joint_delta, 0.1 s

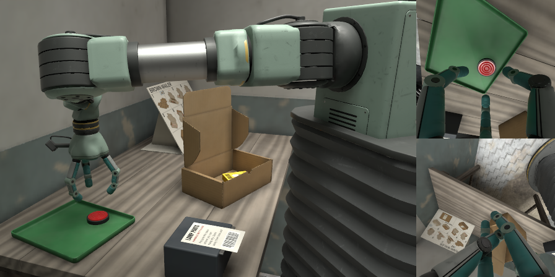R joints 100 65 -88 131 -121 90 86, 445 -243 1103, 37 21 -91, -68 72 -11, 28, tips 0 34 130, 13 12 155, -13 7 155. L joints 81 82 -99 90 -116 86 -6, 387 566 913, 0 0 -100, 98 18 0, 70, tips 0 43 146, 37 -21 147, -37 -21 146. Torso joints 429. Base. Camera -456 563 1286, 90 -33 -29, -34 -94 0

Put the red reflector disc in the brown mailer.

R500500500499500500500499t500500500i500500500m496502500 L468479477479525431528499t500500500i500500500m500500500 B500500500
